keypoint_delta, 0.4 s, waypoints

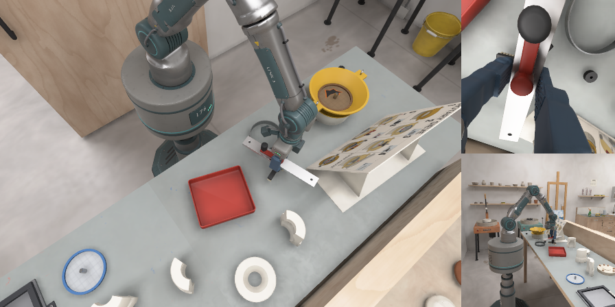R 171 835 403, 0 100 1, 58 -1 81, 35. Base. Camera 928, 0 90 45, 100 0 0

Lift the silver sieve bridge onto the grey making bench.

R500537501517500526478501469 B500500500
